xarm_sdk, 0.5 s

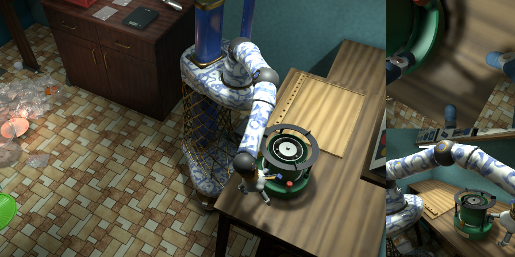R 544 -321 113, 13 37 -92, 29 -90 -32, 99, tips 0 -58 146, 50 29 147, -50 29 147. Base. Camera 945 -969 1340, -51 40 -76, 62 78 0
arm.set_servo_cartesian([544.2, -320.5, 112.8, -160.9, -12.9, 13.5])
arm.set_gripper_position(595)
arm.move_thumb(0.0, -58.0, 146.4)
arm.move_index(49.8, 28.8, 146.9)
arm.move_middle(-49.9, 28.7, 146.8)
base.move(0.0, 0.0, 0.0)

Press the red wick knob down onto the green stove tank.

arm.set_servo_cartesian([583.1, -264.2, 106.1, -154.6, -0.8, -4.1])
arm.set_gripper_position(597)
arm.move_thumb(0.0, -57.9, 146.5)
arm.move_index(49.8, 28.7, 146.9)
arm.move_middle(-50.0, 29.0, 146.8)
base.move(-0.1, 0.0, 0.0)
